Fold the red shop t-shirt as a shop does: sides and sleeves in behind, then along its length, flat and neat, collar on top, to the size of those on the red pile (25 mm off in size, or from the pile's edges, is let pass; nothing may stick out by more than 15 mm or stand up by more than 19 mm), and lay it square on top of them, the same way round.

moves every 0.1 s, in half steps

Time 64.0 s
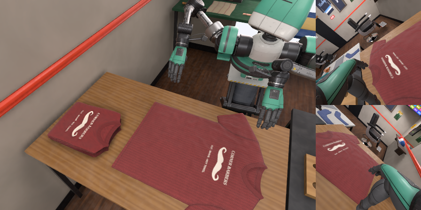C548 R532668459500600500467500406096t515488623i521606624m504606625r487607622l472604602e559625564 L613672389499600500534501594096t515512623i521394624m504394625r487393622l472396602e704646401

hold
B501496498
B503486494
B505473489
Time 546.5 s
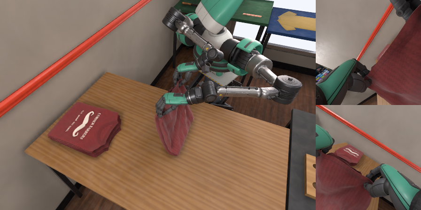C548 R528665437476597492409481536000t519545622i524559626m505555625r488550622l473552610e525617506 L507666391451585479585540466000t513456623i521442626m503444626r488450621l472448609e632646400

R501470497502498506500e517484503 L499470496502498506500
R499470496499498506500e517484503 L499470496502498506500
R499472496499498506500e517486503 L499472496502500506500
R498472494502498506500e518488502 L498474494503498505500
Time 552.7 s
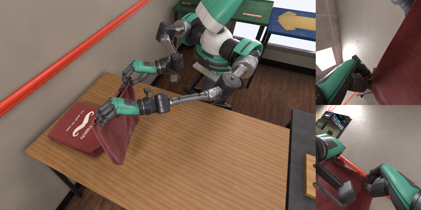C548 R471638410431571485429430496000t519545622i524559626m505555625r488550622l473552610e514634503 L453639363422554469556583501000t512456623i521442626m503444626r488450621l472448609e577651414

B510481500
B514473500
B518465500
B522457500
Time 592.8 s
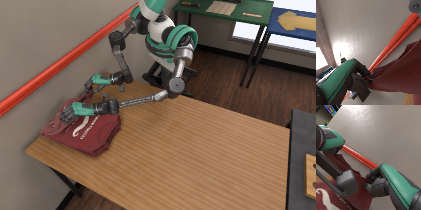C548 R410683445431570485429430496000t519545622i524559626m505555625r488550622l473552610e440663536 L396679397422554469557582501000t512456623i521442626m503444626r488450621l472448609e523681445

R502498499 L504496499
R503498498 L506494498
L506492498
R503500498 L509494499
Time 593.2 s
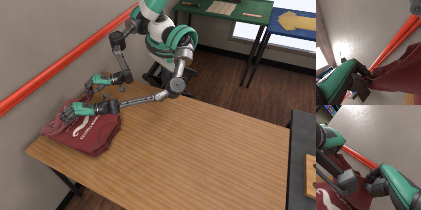C548 R411683445431570485429430496000t519545622i524559626m505555625r488550622l473552610e441663536 L397678396422554469557582501000t512456623i521442626m503444626r488450621l472448609e524680445

R503500498 L509494499
R504500499 L509492499
R504498499 L509490499
R504498499 L509492499
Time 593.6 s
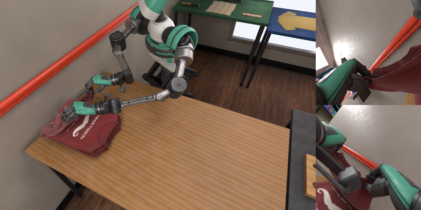C548 R411683444431570485429430496000t519545622i524559626m505555625r488550622l473552610e441663535 L399677396422554469557582501000t512456623i521442626m503444626r488450621l472448609e526679444

R503498498 L509494499
L508494497
R502500499 L506494498
R503500501
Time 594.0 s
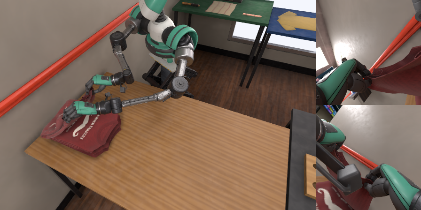C548 R411683444431570485429430496000t519545622i524559626m505555625r488550622l473552610e442663535 L400676396422554469557582501000t512456623i521442626m503444626r488450621l472448609e527679443

hold
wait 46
R500498500
R498498501 L499498503 B500501500
R497498502 L497498502 B499502500
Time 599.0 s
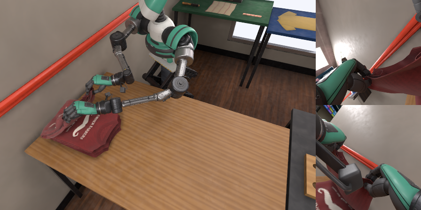C548 R412683444431570485429430496000t519545622i524559626m505555625r488550622l473552610e442663535 L400676396422555469557582501000t512456623i521442626m503444626r488450621l472448609e528679443

R493500504 L493498504 B498504500
R492498506 L492498506 B497505500
R488498508 L488498508 B496507500
R484498508 L486498507 B496508500
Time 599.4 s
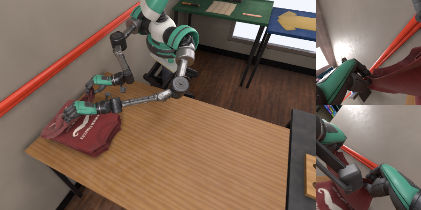C548 R412683444431570485429430496000t519545622i524559626m505555625r488550622l473552610e442663535 L400676396422554469557582501000t512456623i521442626m503444626r488450621l472448609e528678443

R482500509 L482498509 B495509500
R479500509 L481500510 B495510500
R476500511 L477500513 B494511500
R477498513 L477496513 B494512501
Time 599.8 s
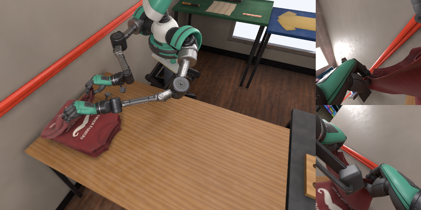C548 R411683444431570485429430496000t519545622i524559626m505555625r488550622l473552610e443663535 L400675396422554469557582501000t512456623i521442626m503444626r488450621l472448609e529677441

R476498514 L474498512 B493513501
R474498515 L473498513 B493514500
R471500514 L471498514 B492515500
R469500515 L472498516 B492515500
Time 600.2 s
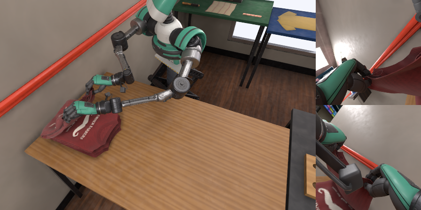C548 R412683444431571484429430496000t519545622i524559626m505555625r488550622l473552610e444663535 L400675395422554469557582501000t512456623i521442626m503444626r488450621l472448609e529676440

R471498514 L472500516 B492515500
R469498515 L472498516 B492515500
R469500515e479494516 L468498517 B492515501
R469500515e481492515 L469498515 B492515501
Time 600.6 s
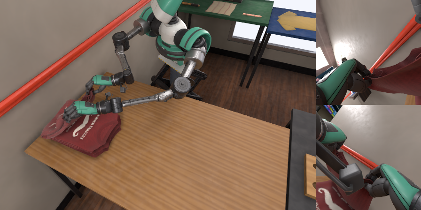C548 R412683444431571484429430496000t519545622i524559626m505555625r488550622l473552610e446663536 L400675396422554469557582502000t512456623i521442626m503444626r488450621l472448609e530676439

R471498514 L471500514e469496515 B493515500
R473498513 L473498513e471496514 B493514500
R473500513 L473498513e472500516 B493513500
R474500515 L474498515500502500500e472500516 B493513501
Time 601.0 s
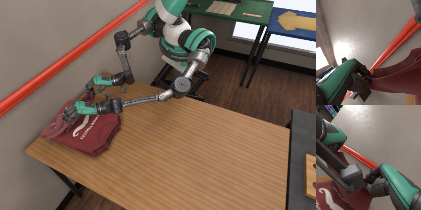C548 R412683443431571484429430496000t519545622i524559626m505555625r488550622l473552610e449663536 L401676395422555469557582502000t512456623i521442626m503444626r488450621l472448609e530675440

R476496514 L477496515e473500518 B494512500
R481498510 L481498510 B494511500
R481500510 L482500509 B494510500
R482500509 L482500509 B495509500
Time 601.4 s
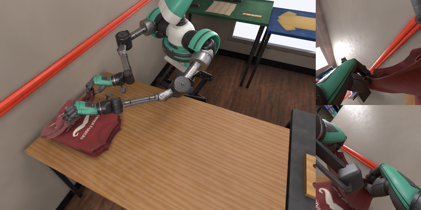C548 R412683443431571484429430496000t519545622i524559626m505555625r488550622l473552610e451663537 L401676395422555470557582501000t512456623i521442626m503444626r488450621l472448609e529676441

R486498507 L486498507 B496507500
R488498508 L487500506 B497506500
R490500507 L490500507 B498505500
R495500503 B499503500
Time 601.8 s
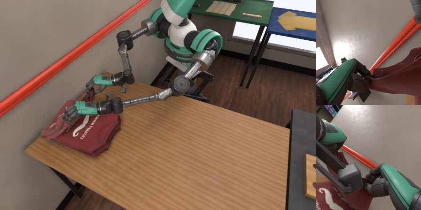C548 R412683444431570484429430496000t519545622i524559626m505555625r488550622l473552610e452663537 L401676396422555470557582501000t512456623i521442626m503444626r488450621l472448609e529675443

R498500501 L498498501 B499502500
hold
hold
hold
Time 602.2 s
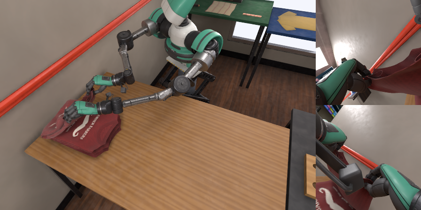C548 R412683443431570484429430496000t519545622i524559626m505555625r488550622l473552610e453663537 L401675395422555469557582501000t512456623i521442626m503444626r488450621l472448609e529675443

hold
R503502501 L502504499
R506506498 L504508499
R508510497501500502500 L504512499
R508510497 L505510497
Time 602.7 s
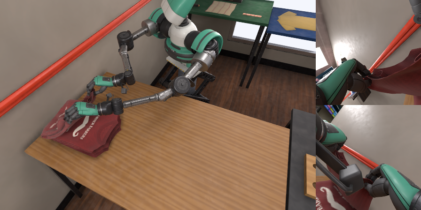C548 R413684443431570485429429496000t519545622i524559626m505555625r488550622l473552610e453663536 L401677395422554469557582501000t512456623i521442626m503444626r488450621l472448609e529677443

R508510497 L506514498
R508510497 L508516497501500502500
R508512497501500502500 L508516497
R511512498 L508516497
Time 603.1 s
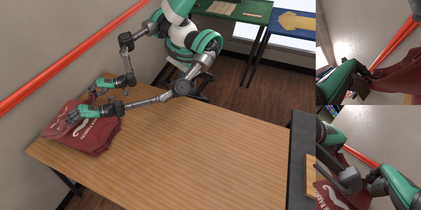C548 R415687442430570485430429496000t519545622i524559626m505555625r488550622l473552610e454665535 L403681395422554470557582502000t512456623i521442626m503444626r488450621l472448609e530680444

R511514498499500503500 L507516496
R512514497499500503500 L508518494
R511514495 L509520496501498502500
R511514495501500502500 L509520496
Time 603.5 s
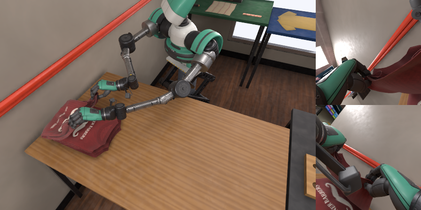C548 R417690442429569485431428496000t519545622i524559626m505555625r488550622l473552610e456667534 L404684393422554469556583502000t512456623i521442626m503444626r488450621l472448609e530683445

R512516497 L509520496
R512516497501500502500 L509520496
R514516496502500503500e510520493 L511520498499500503500
R514516496e511522495 L512520497
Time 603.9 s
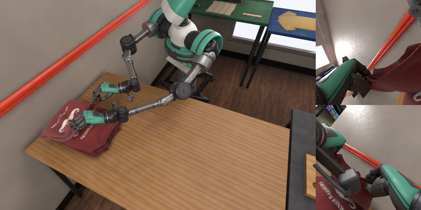C548 R419694441428568486432427495000t519545622i524559626m505555625r488550622l473552610e458669532 L406689393421553469555583502000t512456623i521442626m503444626r488450621l472448609e531687446

R514516496499500503500 L511522495
R514514496501500504500 L511520495
R514518496 L514522496501500502500
R514516496e513518494 L514520496
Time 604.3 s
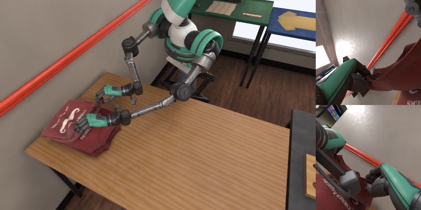C548 R422697440427566486434425494000t519545622i524559626m505555625r488550622l473552610e460672531 L409694392421553469555584502000t512456623i521442626m503444626r488450621l472448609e532691447

R514516496499500503500e512522497 L514522496
R514516496501500504500e513520494 L512520497501500502500
R514516496e513516494 L514520496
R514514496502500503500 L511518495
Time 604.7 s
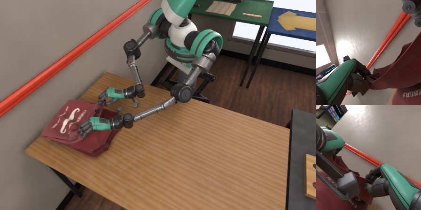C548 R424701438425565487435424494000t519545622i524559626m505555625r488550622l473552610e463676530 L411698391420552470554584503000t512456623i521442626m503444626r488450621l472448609e534694448

R514514496 L513518494499500503500
R514514496501498504500 L512520497
R512514497e514520496 L512518497501500502500
R512514497501500502500e517522496 L512518497
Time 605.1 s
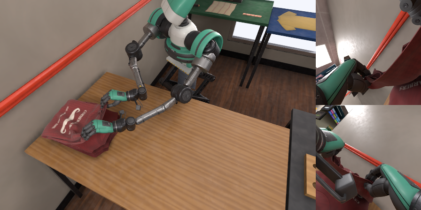C548 R427704437424563487437423493000t519545622i524559626m505555625r488550622l473552610e466679529 L414703390419551470553585503000t512456623i521442626m503444626r488450621l472448609e534696450

R514514496501500502500 L511516498
R514512496502500503500 L509518496
R512510497 L509516496501500502500
R511510498499500503500 L511514498
